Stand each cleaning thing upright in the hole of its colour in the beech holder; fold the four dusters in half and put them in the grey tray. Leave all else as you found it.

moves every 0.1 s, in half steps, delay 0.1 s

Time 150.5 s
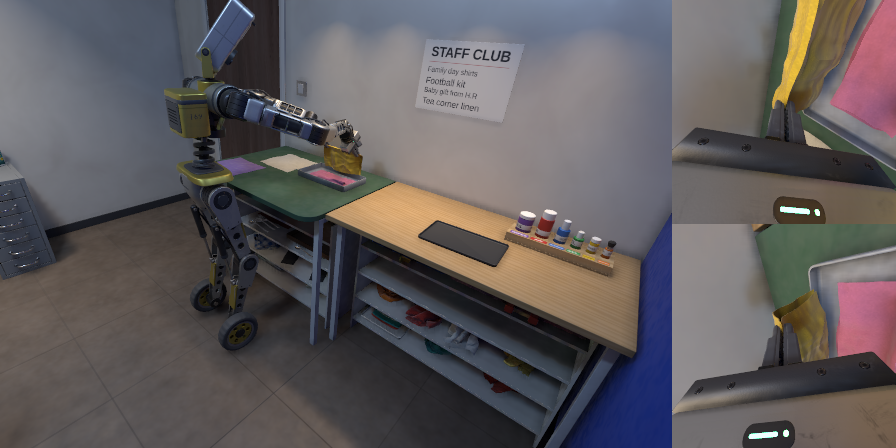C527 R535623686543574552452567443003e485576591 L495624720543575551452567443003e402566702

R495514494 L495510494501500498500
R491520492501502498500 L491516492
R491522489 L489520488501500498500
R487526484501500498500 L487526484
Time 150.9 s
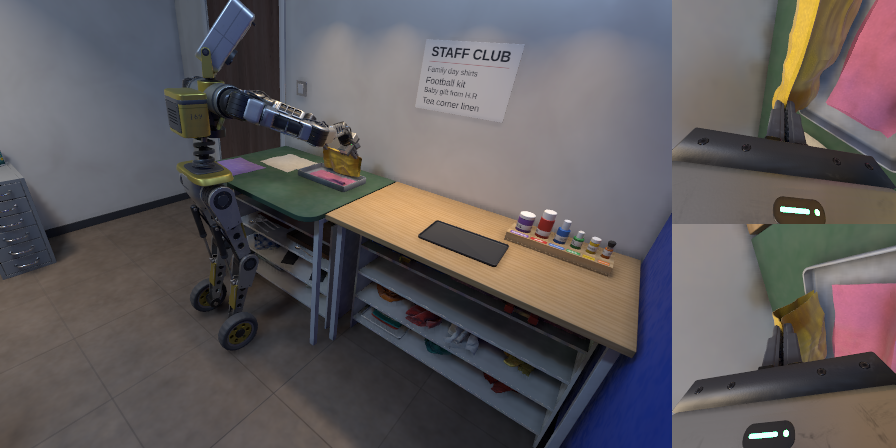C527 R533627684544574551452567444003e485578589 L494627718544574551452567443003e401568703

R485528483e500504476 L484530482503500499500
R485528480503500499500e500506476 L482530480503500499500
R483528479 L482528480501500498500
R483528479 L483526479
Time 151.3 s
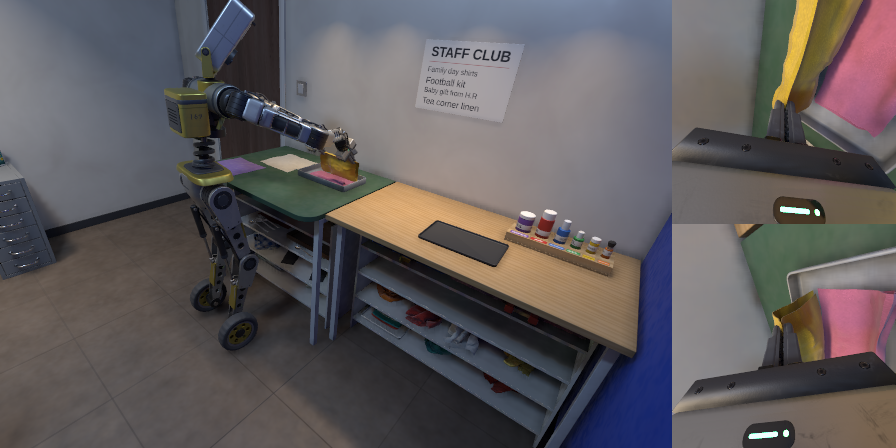C527 R529633680544573552453568445003e485580584 L490633713544573552453569444003e400571704

R483526479501500498500 L483528479
R483526479 L483528479
R481528478 L481526478501500498500
R481526478 L480526479
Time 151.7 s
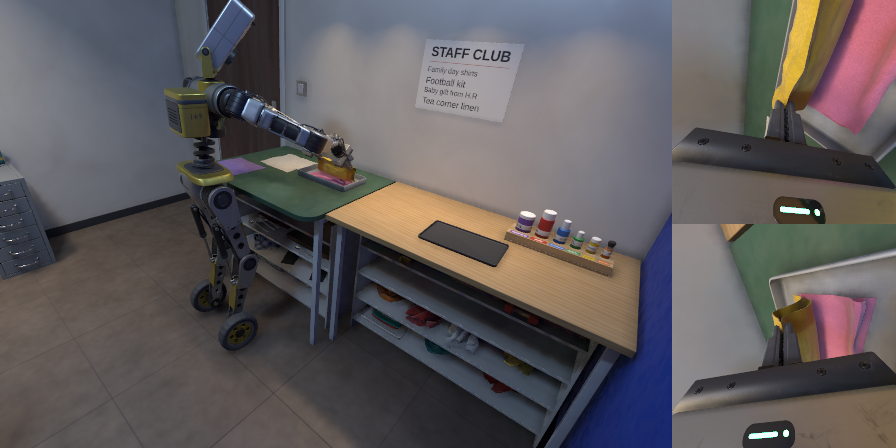C527 R525639675545572552453569445003e484583578 L486639709545572552453569445003e399574705

R481526478501500498500 L481526478503500499500
R481526478 L481524478
R481526478 L482526476
R481524478 L481526478
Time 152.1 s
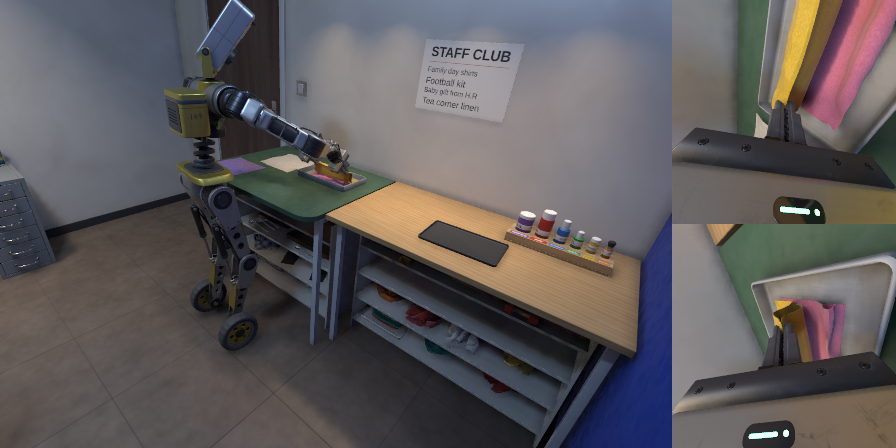C527 R521645670545572553453570445003e482586574 L482645704545572553454570445003e398577704

R481524478501500498500 L481526478501500498500
R483524479 L483524479
R484522482 L484520482e503502495
R489518485 L487516484e505498496
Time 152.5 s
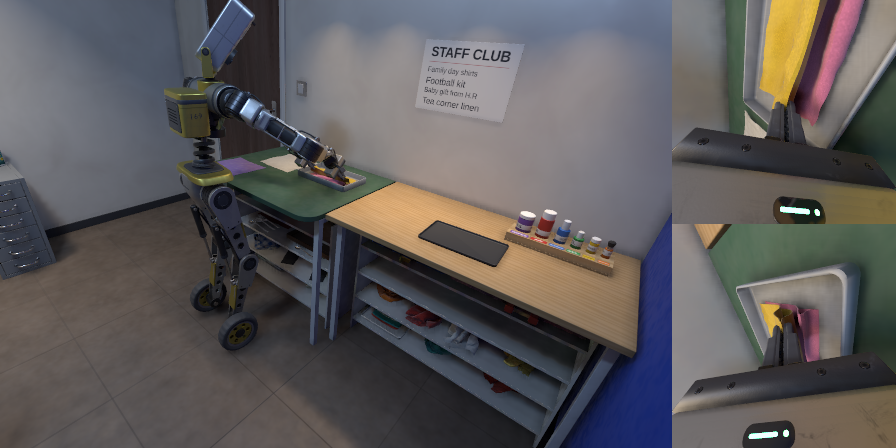C527 R517650666546571553454570446003e480588569 L478650699546571554454570446003e398579703

R492512487 L491512489e502502497
R492510490 L494510491
R495506494 L495508494
R497504498
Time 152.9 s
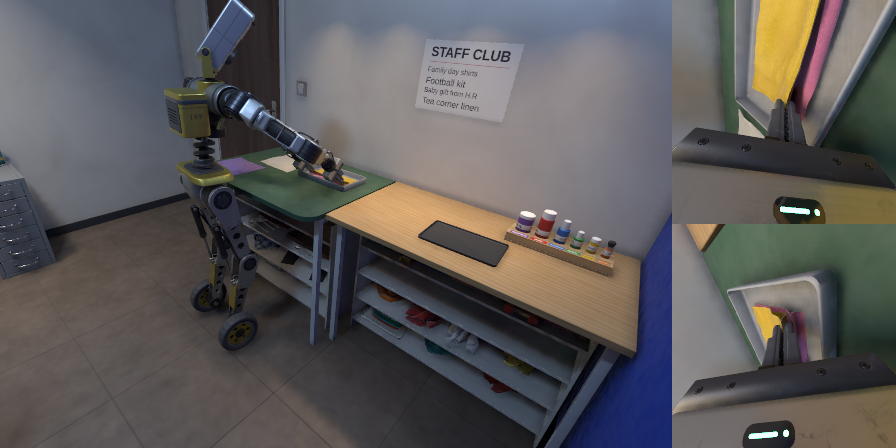C527 R516653664546571553454570446003e480589567 L476653697546571554454570446003e398580703

hold
hold
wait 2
R500500500503500499521 L500500500501500498522
hold
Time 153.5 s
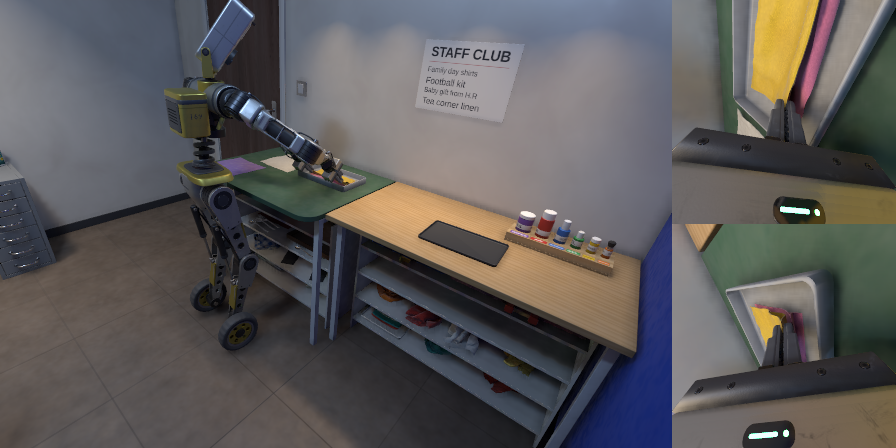C527 R516653664546571554454571446020e479589567 L476653697546571554454571446013e398580703

R498498499500500500500 L499498497
R498494496 L496496495
R496492495 L495492494
R494490491 L493488493
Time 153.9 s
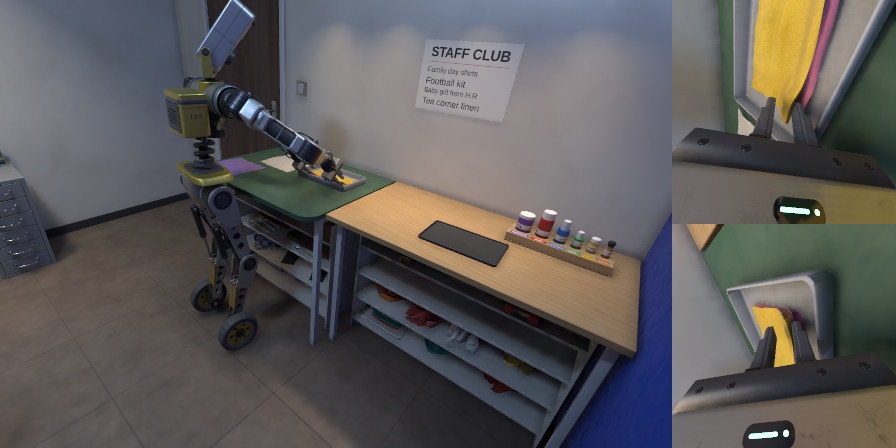C527 R515652663546571554454571446024e479589566 L475652696546571554455571446025e398580703

R491486489 L491484489
R489482485 L489480485
R485478483 L487478484
R485474480 L484476482
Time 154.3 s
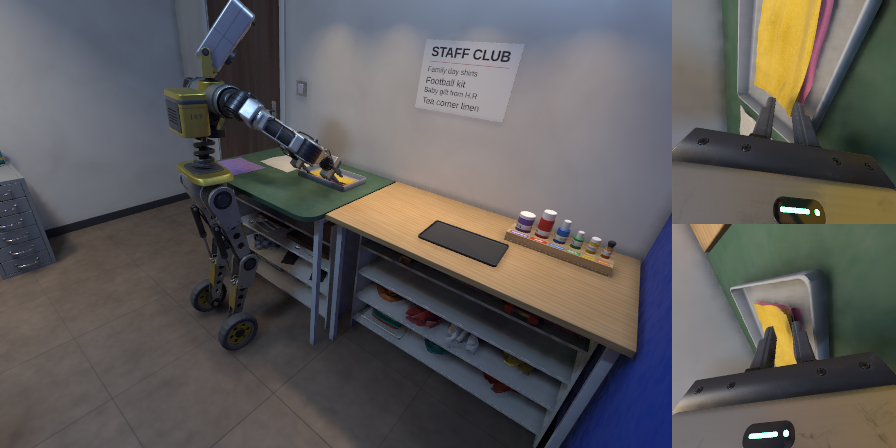C527 R512648660546571554454571446024e480587562 L473648693546571554455571446025e397577705

R483472479 L483474479
R482472480 L483472479
R484476482 L484474482
R489482485 L487482487
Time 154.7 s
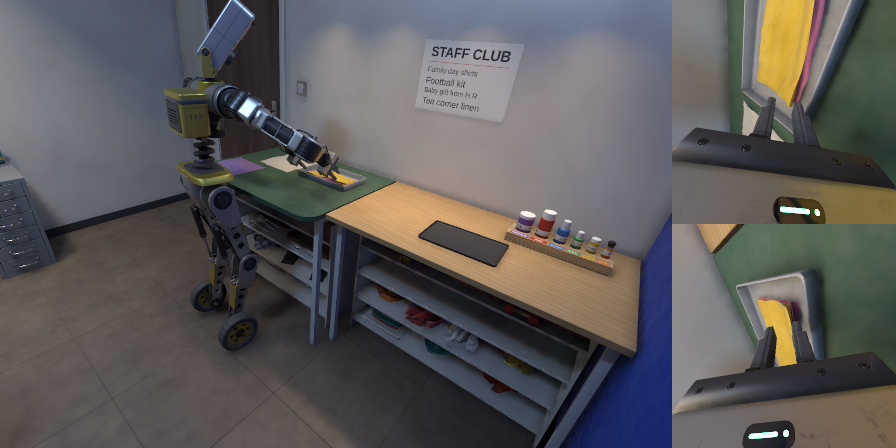C527 R509642655546571554454571446024e479583557 L469642689546570554455571446025e397575706

R492488490 L493488493
L498494496
hold
hold
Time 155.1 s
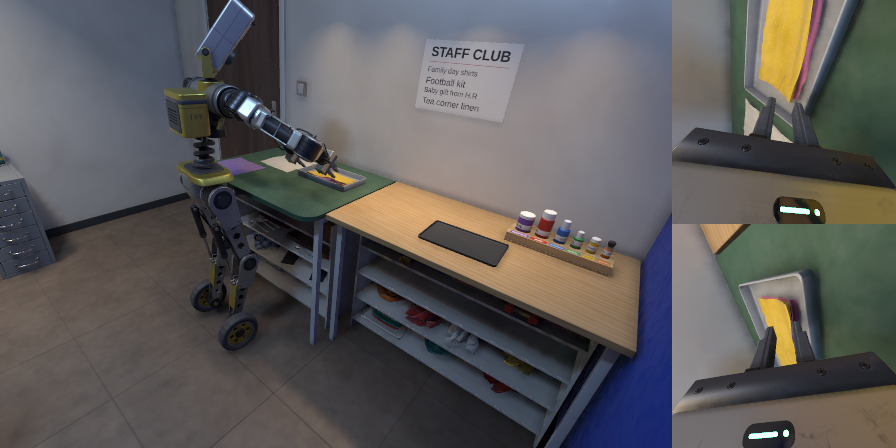C527 R508640654546571553454571446024e479582555 L468640688546570554455571446025e397574707

hold
B501500505
B503500519
R501500503 L499502502 B506500537
R499500504 L498502503 B509500550
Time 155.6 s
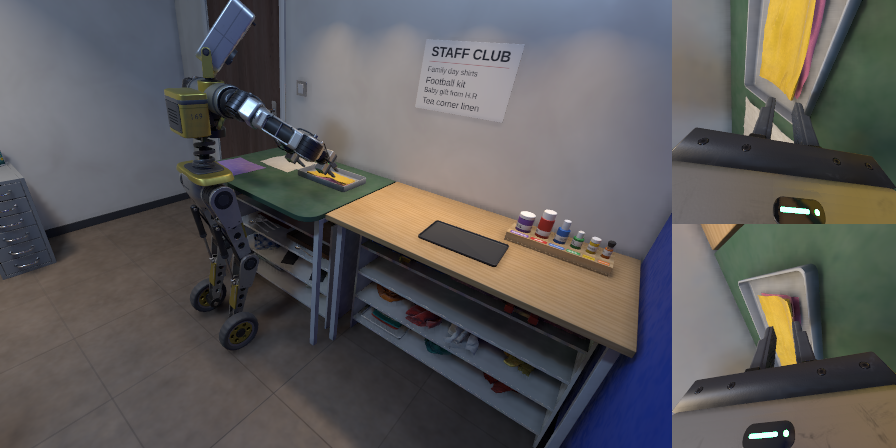C527 R507640660544571555456571444024e483582562 L466640692544570556457571444025e393574709

B509501553
R499500502 L499500502 B508501545
B505500528
L501498498
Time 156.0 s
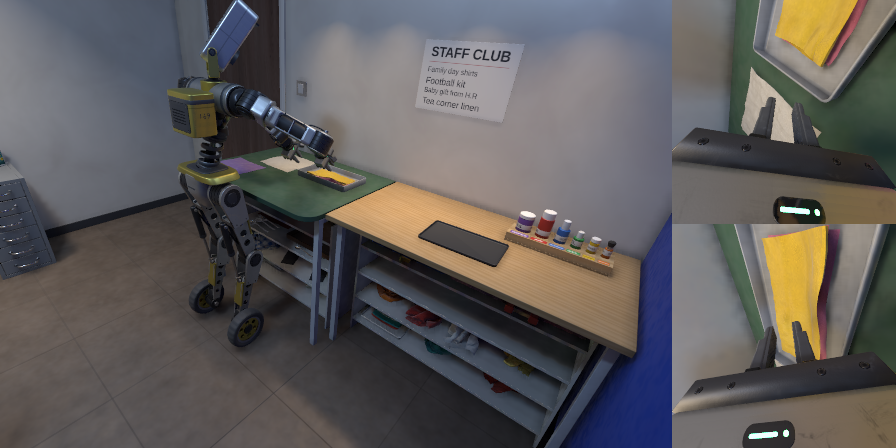C527 R500640683535571561465570439024e491582581 L455640708535571561465571439025e382574714

R503500495 L503500495
hold
hold
hold
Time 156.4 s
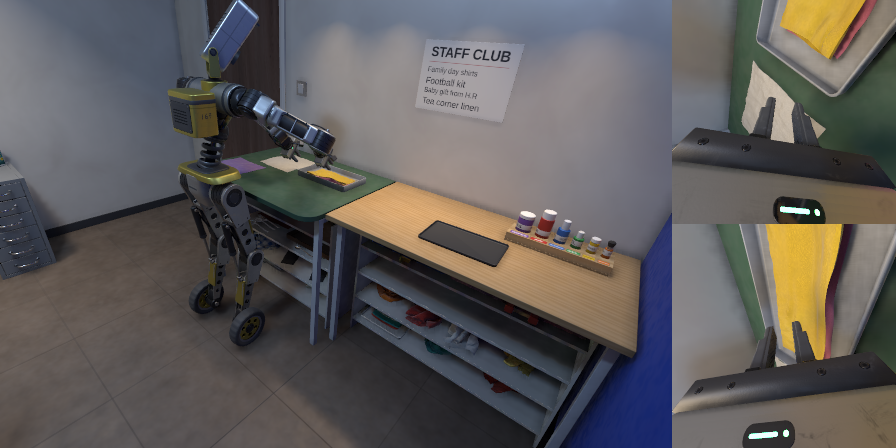C527 R501640683535571561465571438024e491582580 L456640708535570562465571439025e382574714

hold
R479492498496502502503 L480492501496502502503
R455482498492502504508 L458482501492502504507
R433472498488504507500 L437472503488504507500
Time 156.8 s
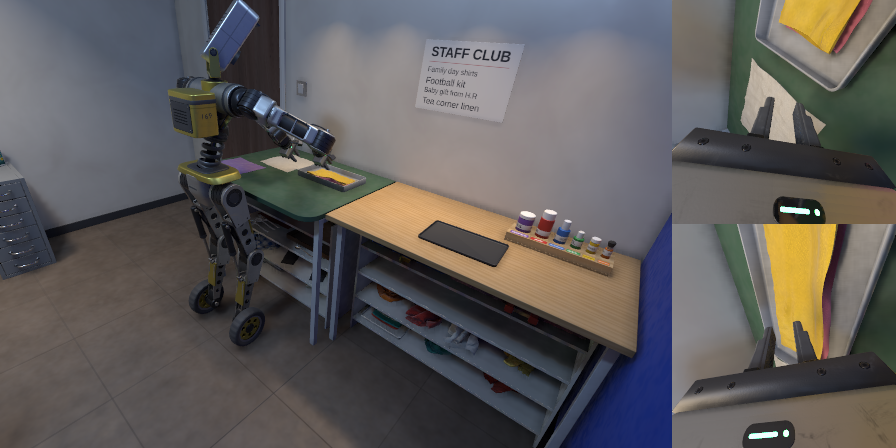C527 R496638683534573559463568437032e491582581 L451639708535573559464569437032e379572717

R420468496484504509505 L423468503484504509505
R413466496483504510500 L416466503483504510500
R413464496483506510505 L416464503483504510505
R413464496482506509500 L416464503483504510500
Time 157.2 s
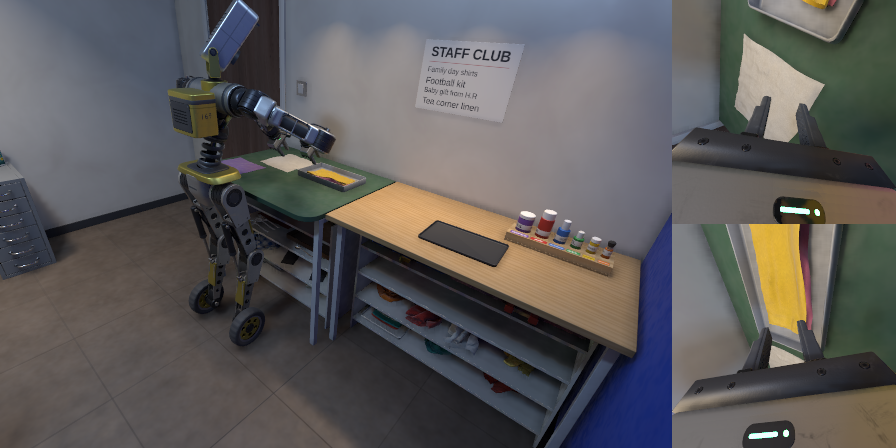C527 R478631682531582549456558431042e492584590 L434631709531581549457558431042e364566727

R413466496482504509505 L415464505483506510505
R412466498483504510500 L415466505483506510500
R411466500483504510504 L415466505483504510503
R410468501483504510500 L412470508482504512500
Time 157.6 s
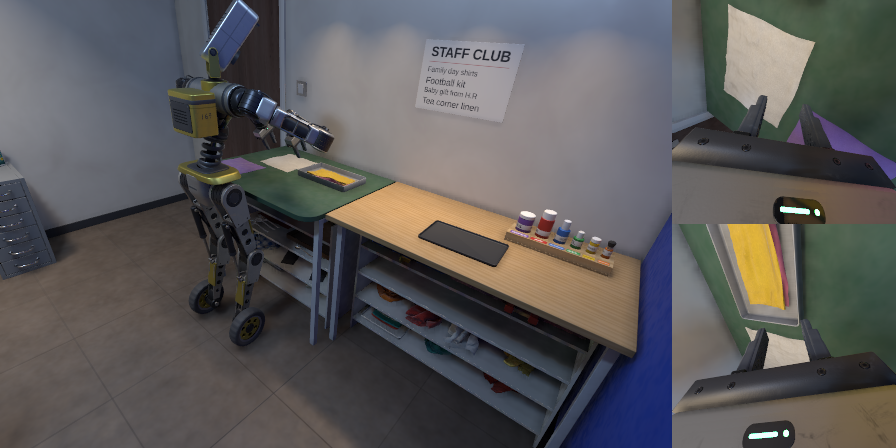C527 R458623682526589537450545426051e489587606 L415624710527589537450546426050e345559734

R408472503483504510500e471500592 L412472512485504511503
R409476506483504510500e472480595 L413474514485504511500
R408478510486504510504e474458596 L412476515485504511500
R407480512486504510500e470444593 L412480520485504511500
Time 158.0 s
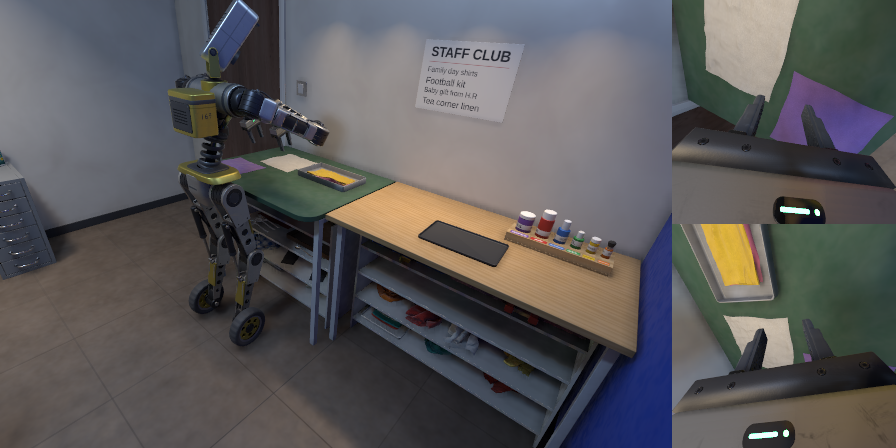C527 R438618683520595525445532423055e483583627 L395618713520595525445532423053e322554733

R406482513485504511500e465440587 L410482521486504510503
R406486518485504511500e459438581 L411486524486502510500
R406488521488504511500e452442574 L413490525487502513500
R409490523488502511500e442466564 L412492530488502511500
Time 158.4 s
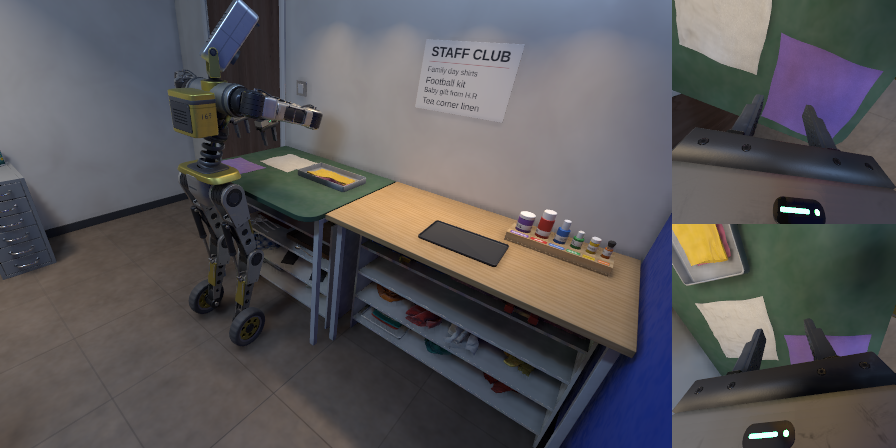C527 R417614687513598514440519422055e474569646 L376614718513598515441520422056e299552725

R408494525488502511500e436476558 L413494532488502511500
R407496526489502512500e432476553 L413494532489504512500
R410494526490502510500e431486545 L415494532489504512500
R418494524492502509500 L424496530490502510500
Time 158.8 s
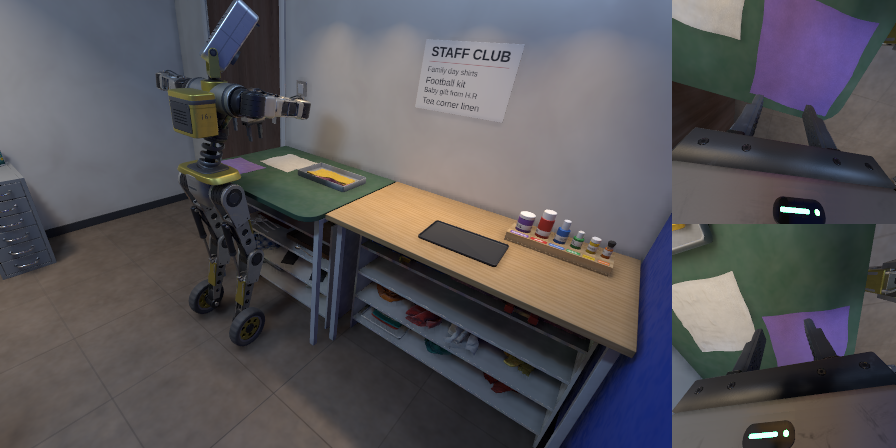C527 R397613693505600505438507422055e459565658 L357613725505600506438508422056e283553713

R429498519492502509500 L433496527492502509500
R447498514493502507500 L449498518493502507500
R463498511497500505500 L467498514495500504500
R481498506 L483500508
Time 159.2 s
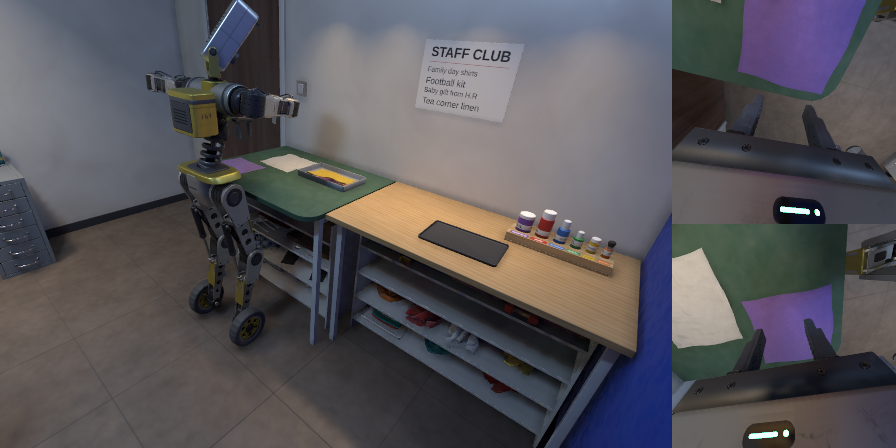C527 R385612696501600500437500422055e448566662 L345612730501600500437500422056e277554707

hold
L500500500
hold
R500502500
R500510500e502508501 L500508500e502510501
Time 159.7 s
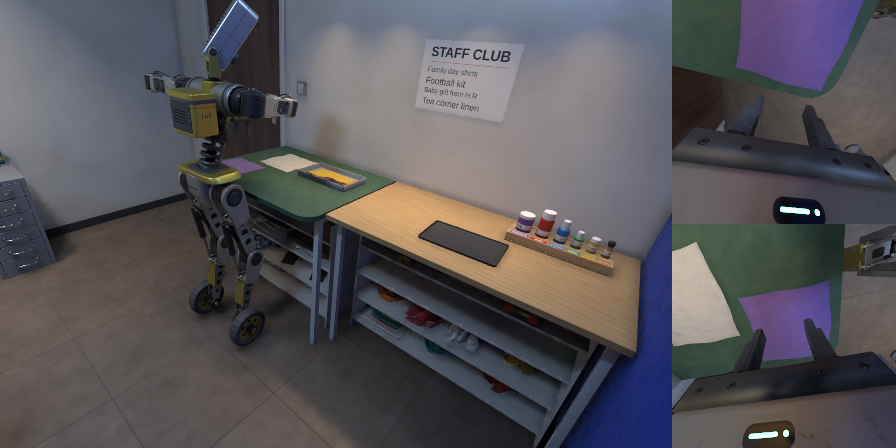C527 R384612696500600500437500422055e447566662 L345612730500600500437500422056e276554706

R500522500e502522501 L500522500e502524501
R502536501e500536500 L500538500e502540501
R500548500e500546500 L500548500e502546501
R500556500e501552498 L500556500e502546501
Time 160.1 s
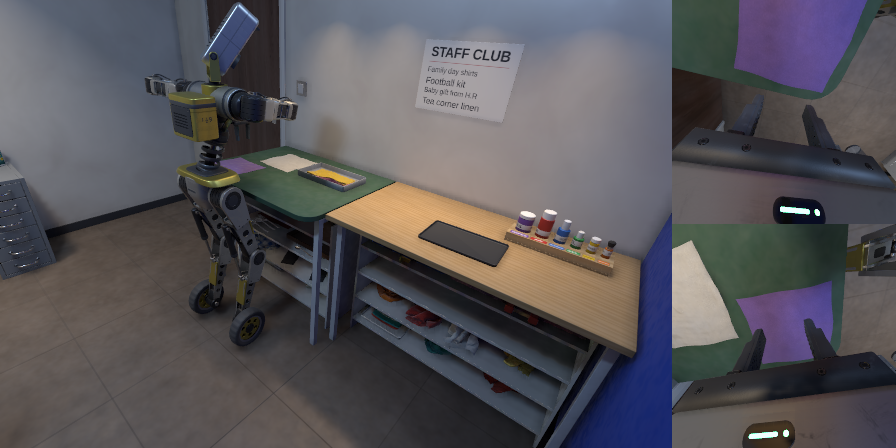C527 R384619696500600500437500422055e447573662 L345619730500600500437500422056e276562706

R500552500e501548498 L500552500e502544501
R502546501e500544500 L500546500e502544501
R500542500e500542500 L500540500e502544501
R500540500e500542500 L500540500e502544501
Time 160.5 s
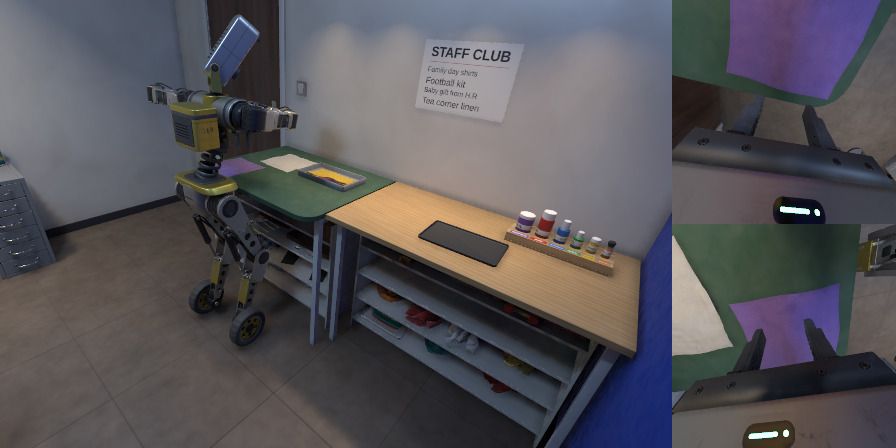C527 R384630696500600500437500422055e447583662 L345630730500600500437500422056e276572706

R500540500e500542500 L500542500e502544501
R500536500e500540500 L500538500e502544501
R500524500e500530500 L500524500e500536500
hold
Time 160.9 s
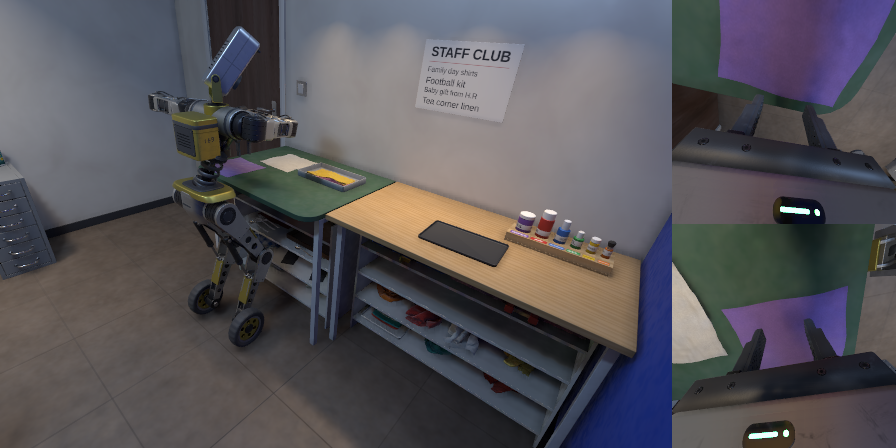C527 R384638696500600500437500422055e448591662 L345638730500600500437500422056e276581706

hold
hold
hold
hold
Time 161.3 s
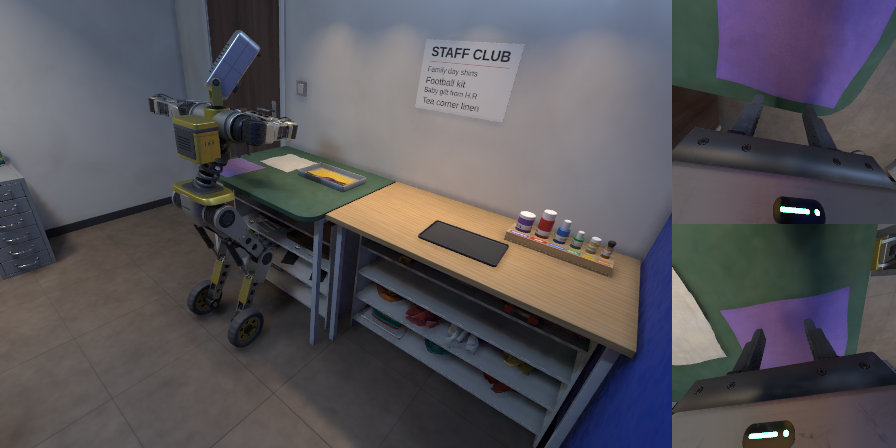C527 R384638696500600500437500422055e447592662 L345638730500600500437500422056e276581706

R500514500 L500512500
R500526500 L500526500
R500538500 L501540503
R498548499 L502548501
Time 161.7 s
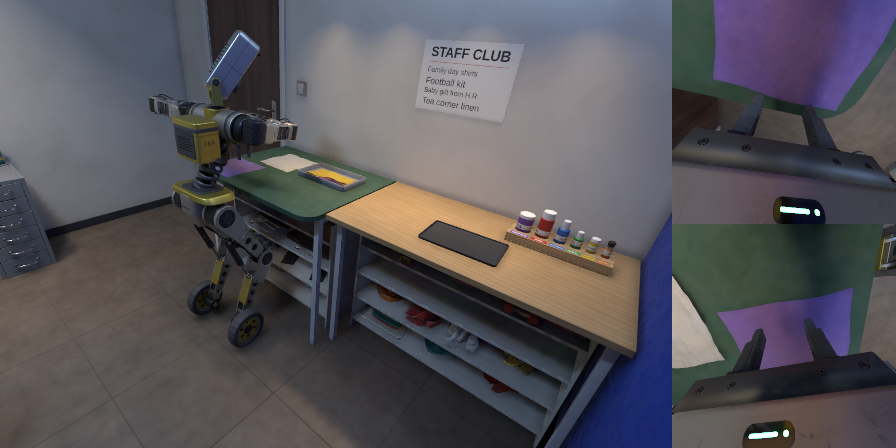C527 R384643696500600500437500422055e447594662 L345644730500600500437500422056e277581707

R500552500 L502550501
R500552500 L501550503
R499546502499500502500 L501546503
R497540501 L502540501
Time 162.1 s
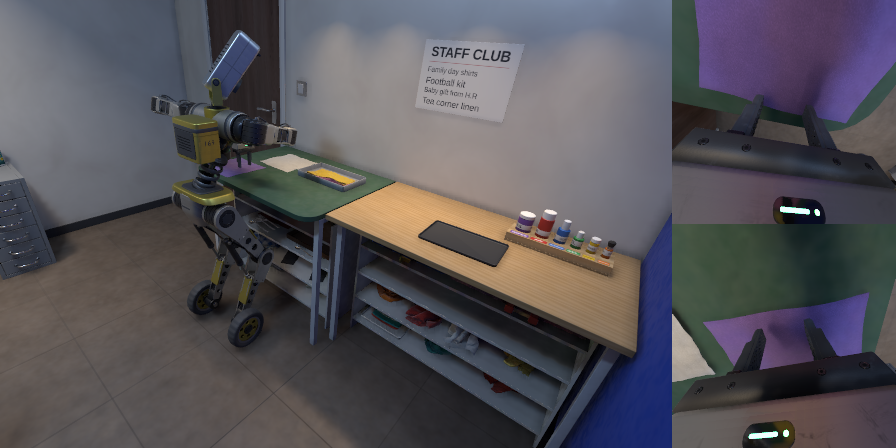C527 R384654696500600500437500422055e447600661 L345654731500600500437500422056e278582709

R500530500 L502530501
R500520500 L500520500501500503500
R500510500 L500510500
L500502500500500500500
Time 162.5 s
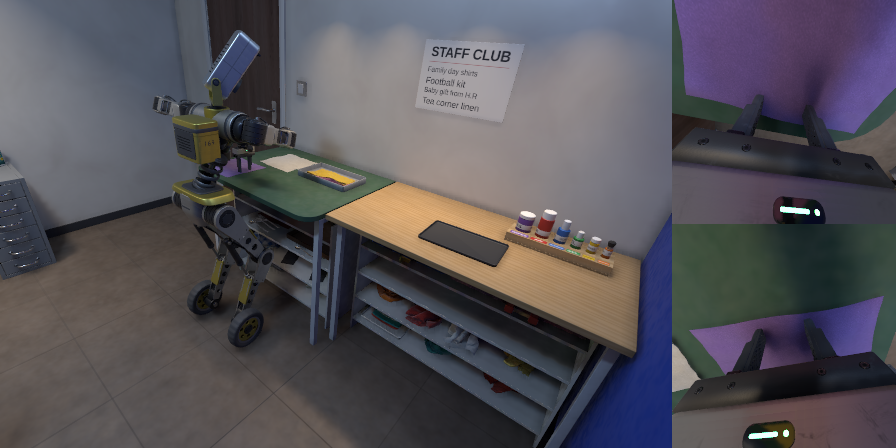C527 R384659696500600500437499422055e446602660 L345659731499600500437499422056e280582710

hold
hold
L502500501
R500502500 L502502501
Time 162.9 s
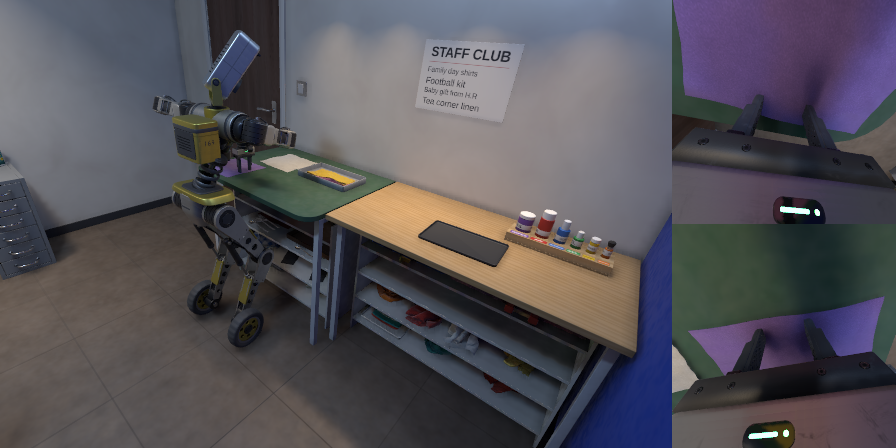C527 R384659696500600500437499422055e446602660 L345659731500600500437500422056e280582710

R500506500 L500504500
R500508500 L500506500
R500508500 L500506500
L500506500
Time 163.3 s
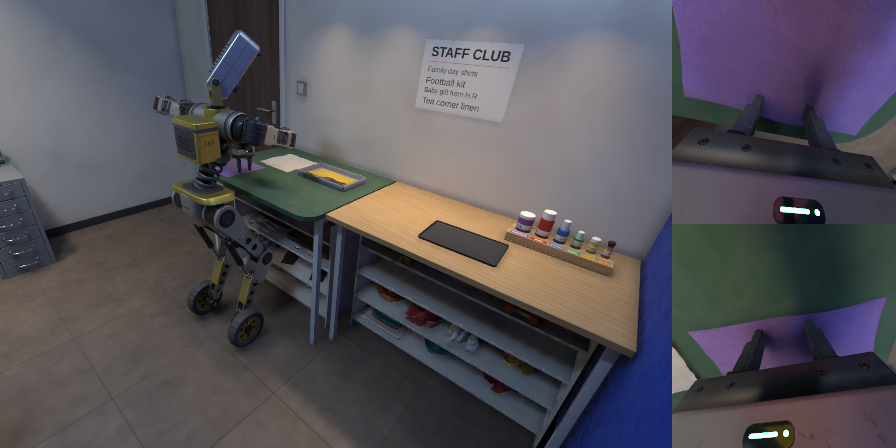C527 R384660696500600500437500422055e446602660 L345660731500600500437500422055e280582711

L500508500
hold
L500506500
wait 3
R500506500500500500495 L500504500498500499494
hold
hold
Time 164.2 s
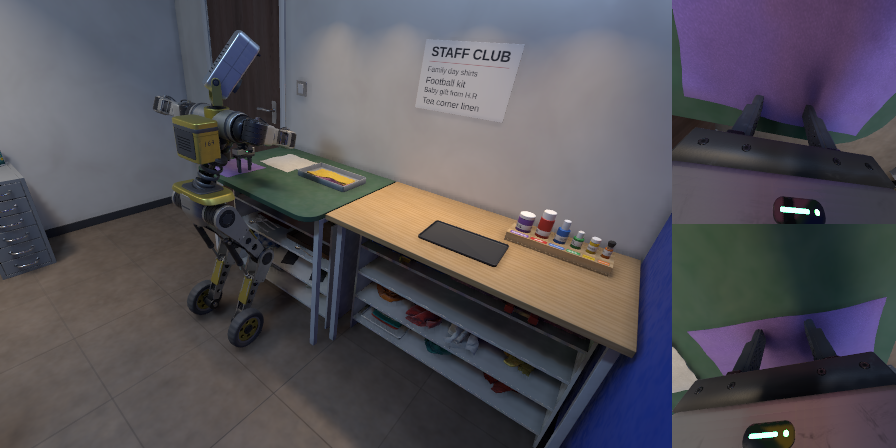C527 R384660696500600500437500422050e446602660 L345660731500600500437500422050e280582710

L497506501
R500506500500500500493 L497506501500500500493
hold
L500506500
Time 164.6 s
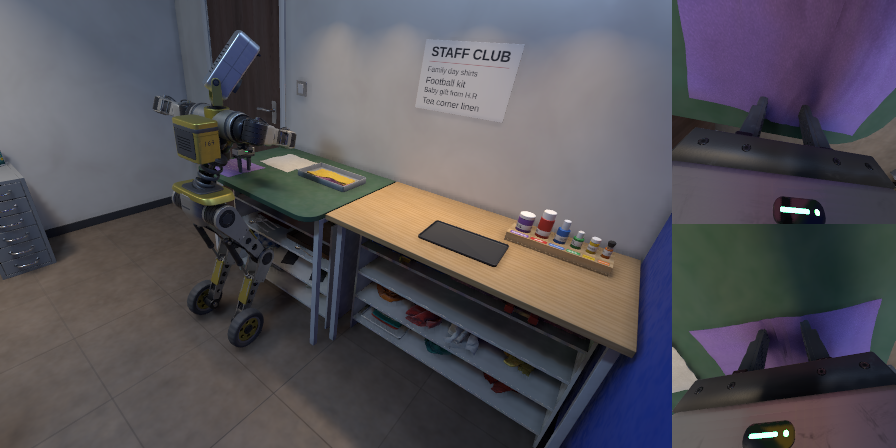C527 R384660696500600500437500422044e446602660 L345660731500600500437500422044e280582710

R502508501
R502508501498500499493 L500506500499500502493
hold
R500506500
